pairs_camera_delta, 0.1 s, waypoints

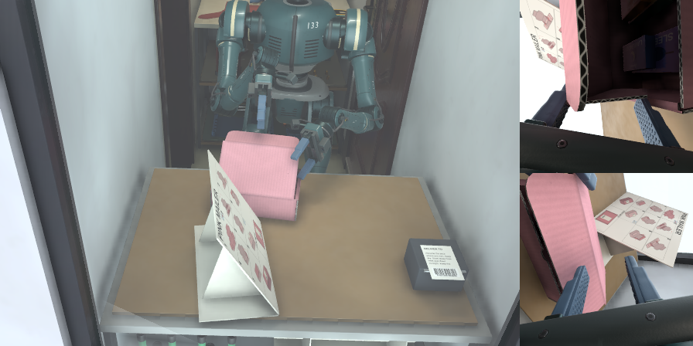R 3 -149 1510, -8 94 -35, 0 -35 -94, 46. L 110 -20 1503, -51 72 -47, 26 65 71, 73. Base. Camera 1769, 4 -82 -57

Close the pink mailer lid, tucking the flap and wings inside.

R: position x=-1 y=+16 z=-17 rotation rx=+0.8 ry=-0.1 rz=-0.2 grip=-1 | L: position x=+1 y=+12 z=+7 rotation rx=+1.2 ry=+0.1 rz=-1.2 grip=+2 | base forward=+0 left=+0 turn_left=+0.0
